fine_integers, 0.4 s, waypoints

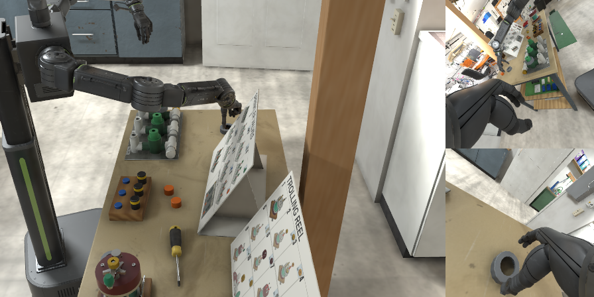R 649 -231 46, 0 1 -100, 66 75 1, 76, tips 12 -5 104, 20 84 105, 5 83 105, -8 34 56, -18 33 50. L 443 281 203, 1 0 -100, -26 97 0, 31, tips 13 -17 105, 20 -61 105, 6 -61 105, -9 -34 55, -18 -32 50. Base. Camera 80 -1704 995, 29 77 -56, 94 -34 1
64883,-23099,4640,-11105,-29370,-206,7592,1207,-493,10398,1970,8385,10529,536,8334,10503,-831,3373,5571,-1783,3296,4997,44300,28076,20296,-4081,31087,-6,3147,1257,-1719,10453,1980,-6140,10525,552,-6112,10547,-858,-3409,5526,-1802,-3240,5019,0,0,0

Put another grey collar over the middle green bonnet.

64713,-23296,4124,-11157,-29404,-178,6601,1307,207,10398,1970,7885,10529,536,7834,10503,-834,3384,5492,-1759,3299,4973,44284,28089,20297,-4080,31089,0,3144,1255,-1699,10490,1975,-6080,10522,550,-6116,10516,-863,-3423,5460,-1777,-3237,5026,0,1,0
